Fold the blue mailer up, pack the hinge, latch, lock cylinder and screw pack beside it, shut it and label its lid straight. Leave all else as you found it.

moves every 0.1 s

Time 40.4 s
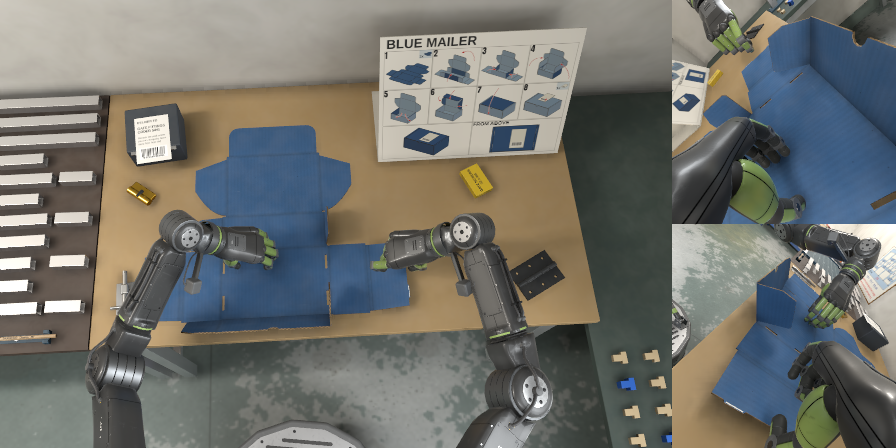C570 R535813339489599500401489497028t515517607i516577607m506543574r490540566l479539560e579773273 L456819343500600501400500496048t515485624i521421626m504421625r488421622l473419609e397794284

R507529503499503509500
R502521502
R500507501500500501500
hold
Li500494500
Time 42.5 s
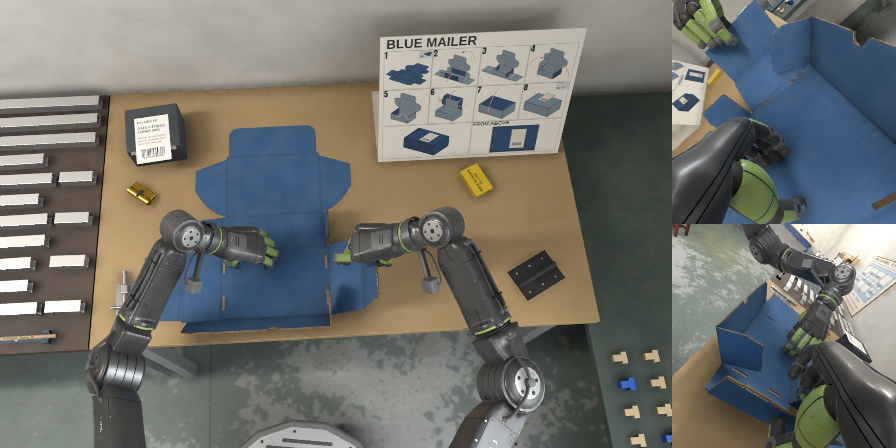C570 R513799338483598500402483500029t516516607i516577607m506543574r490540566l479539560e576770276 L456819344500600501400500496048t516485624i521421625m505422625r488421622l473419609e398794284

R471484499
R469488499 Li500495501
R468493500 Lt499496501
R468498500
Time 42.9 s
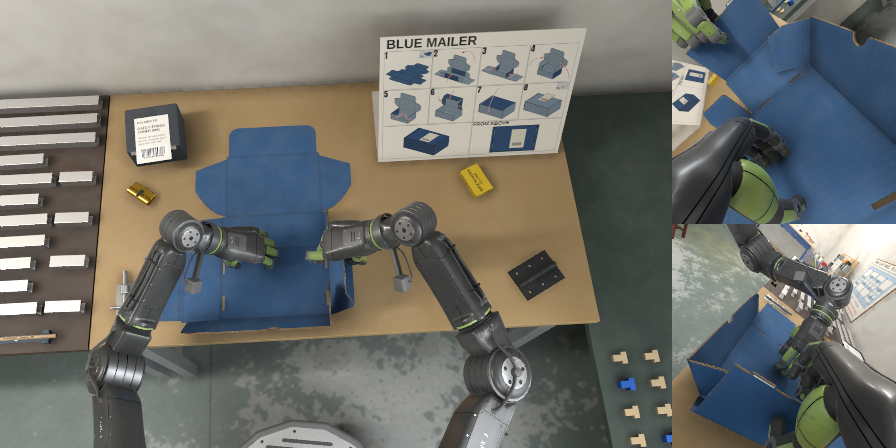C570 R499793337483598500402483500030t516515607i516577607m506543574r490541567l479539560e570768280 L456819343500600501400500496048t515485624i521421625m504422625r488421622l473419609e398794284

R467502500
R467509500t500502499
R469515500499500501500r500499498e485506506
R481512501t500504498r500498498e492503503 Lt500496500
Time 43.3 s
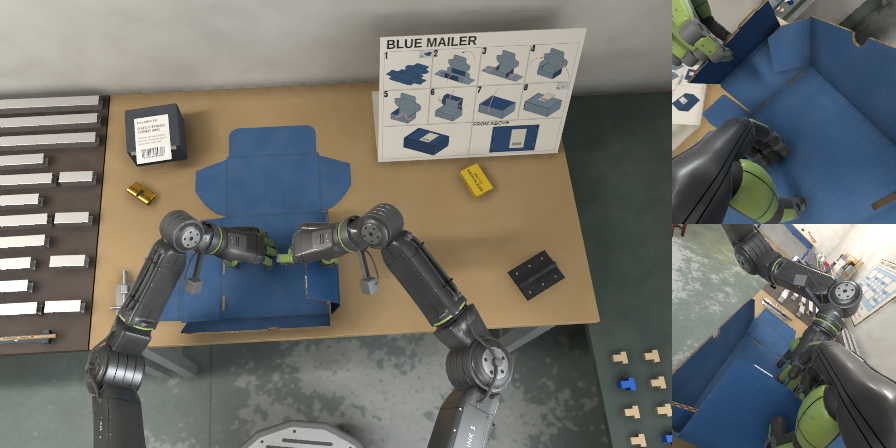C570 R487795337483599500401483499030t516516607i516577607m506544575r490541567l479539560e562768283 L456819343500600501400500496048t515485624i521421625m504422625r488421622l473419609e398794284

R494506502t500502499r500499499
hold
hold
R506490501t500499500 Li500496500
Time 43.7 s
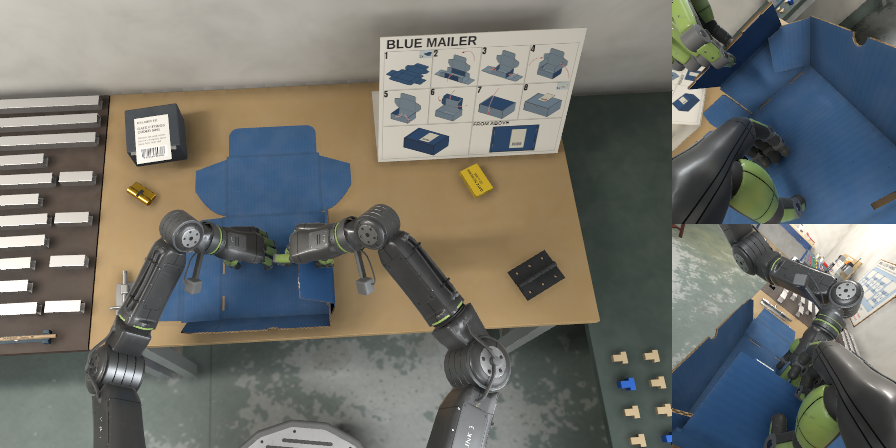C570 R485795337482598500402482499027t516518606i516577607m506543574r490540566l479539560e562769284 L456819343500600501400500496048t515484624i521421625m504422625r488421622l473419609e398794284

R511477502t500498500
R515470502
R517468502t500499500 Li500497501
R519465502t500499500
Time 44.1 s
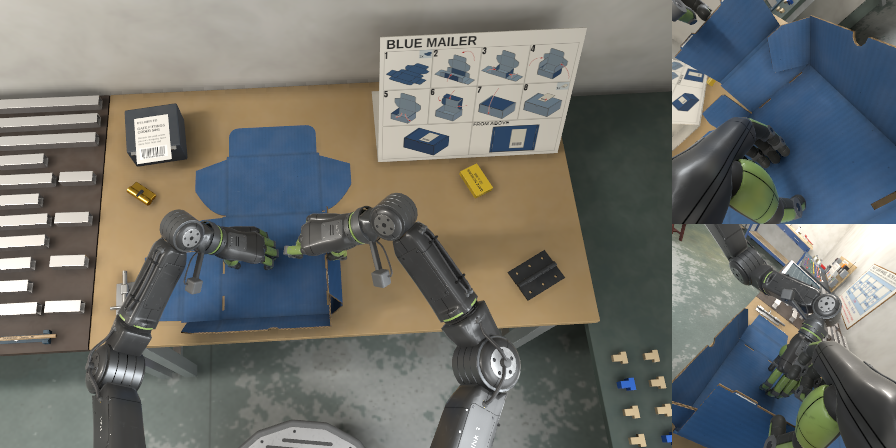C570 R492782337482598500402482499028t516517607i516577607m506543574r490540566l479539560e564763283 L456819343500600501400500496048t515485624i521421625m504422625r488421622l473419609e398794284

R520465502
R513478502
R504493501
hold
hold
